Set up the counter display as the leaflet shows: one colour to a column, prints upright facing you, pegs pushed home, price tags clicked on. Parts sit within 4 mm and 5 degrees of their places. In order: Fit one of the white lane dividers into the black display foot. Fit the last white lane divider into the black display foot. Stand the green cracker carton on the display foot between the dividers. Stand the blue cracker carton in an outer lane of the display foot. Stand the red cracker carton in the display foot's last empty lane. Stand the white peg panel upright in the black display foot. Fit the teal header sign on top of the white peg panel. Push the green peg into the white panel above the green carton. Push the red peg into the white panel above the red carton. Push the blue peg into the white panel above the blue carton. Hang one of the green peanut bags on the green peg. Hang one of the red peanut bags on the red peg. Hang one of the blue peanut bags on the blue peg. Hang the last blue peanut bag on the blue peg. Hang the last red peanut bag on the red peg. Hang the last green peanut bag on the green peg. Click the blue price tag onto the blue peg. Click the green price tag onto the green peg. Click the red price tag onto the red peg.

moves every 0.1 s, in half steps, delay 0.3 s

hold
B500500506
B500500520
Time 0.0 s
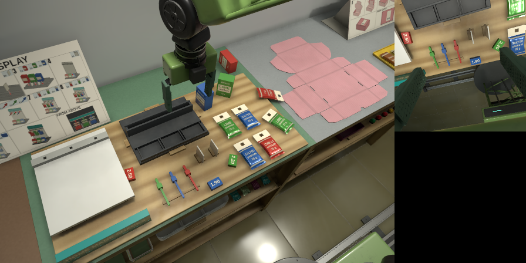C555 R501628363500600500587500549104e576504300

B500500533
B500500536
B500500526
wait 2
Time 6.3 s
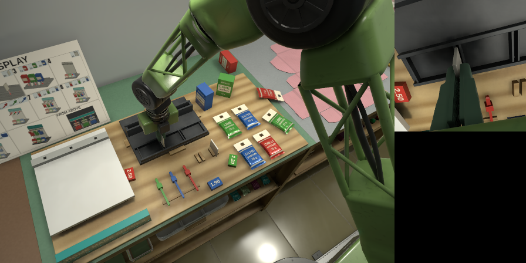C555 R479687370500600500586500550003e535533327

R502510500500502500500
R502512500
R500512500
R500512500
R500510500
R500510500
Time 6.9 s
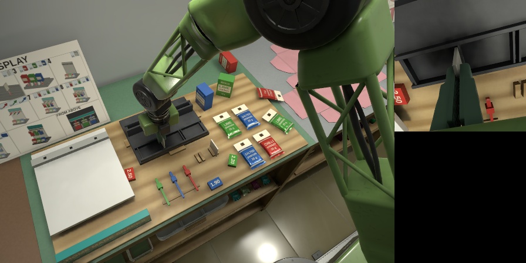C555 R479690370500600500587500549003e534534328

R500510500
R500508500
hold
R500502500
hold
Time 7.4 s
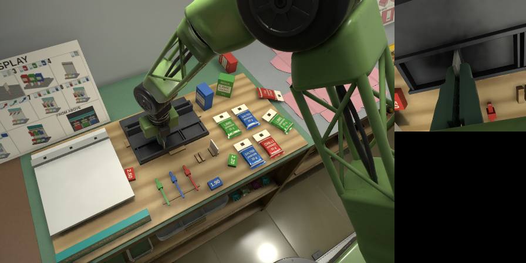C555 R479693370500600500587500549003e533536329

hold
R500502500500500500510
hold
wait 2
R500492500500500500506
R500476500
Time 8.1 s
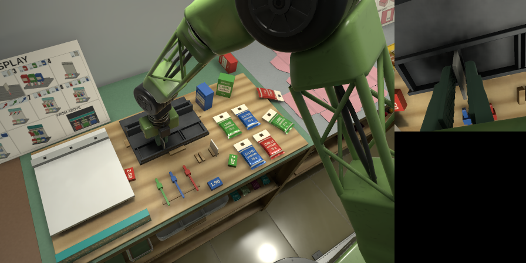C555 R479693370500600500587500549016e533536329

R508462499
R524456496
R548462493
R573478489
R589490486
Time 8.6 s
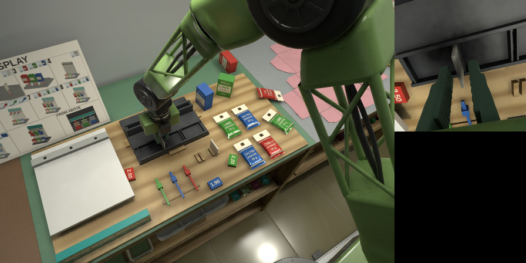C555 R481686370500600500587500549022e537531326

R595494485
R595494485
R595494485
R591494485
R585494486
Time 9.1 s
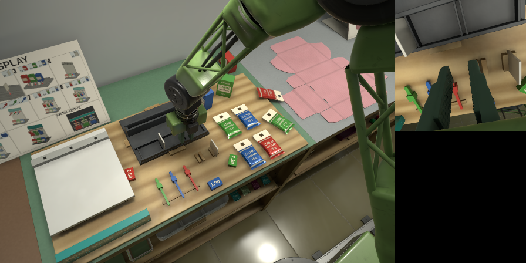C555 R505682366499600500587500549022e552522324

R569496487
R547496491
R528498495
hold
hold
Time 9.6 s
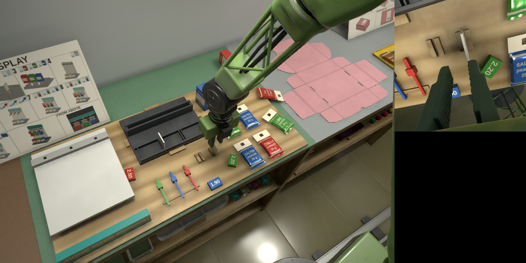C555 R525681363499600500587500549022e563516322

hold
R495514507
R492532514500498500500
R491546518
R491548516
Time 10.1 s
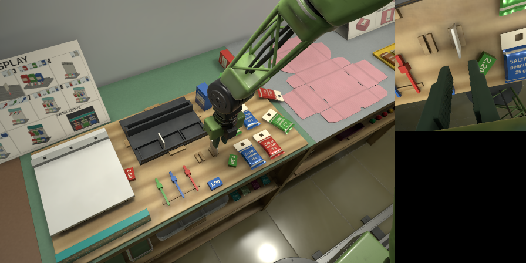C555 R526681363500600500587500549022e563516323

R492544512
R494538509
R497526507
R499518504
hold
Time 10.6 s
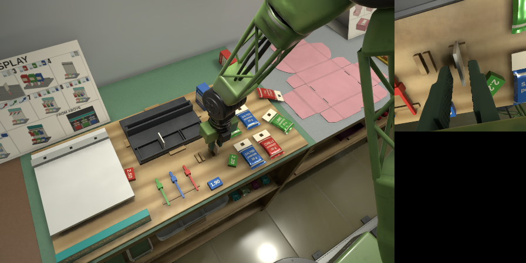C555 R524694367500600500586500550022e556524333

hold
hold
R498500500500500500478
hold
R500500500
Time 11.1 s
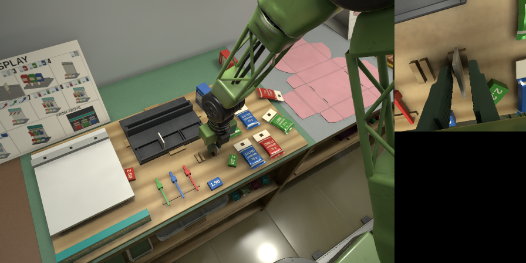C555 R524696368500600500586500550022e554526334

hold
hold
hold
R500496500
R500474500
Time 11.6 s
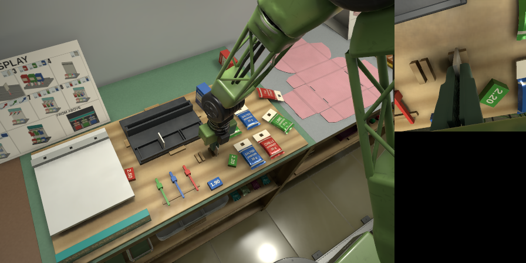C555 R524696368500600500586500550003e554526334

R498448500
R494420503
R487404506
R483402507
R476416511
R464450517
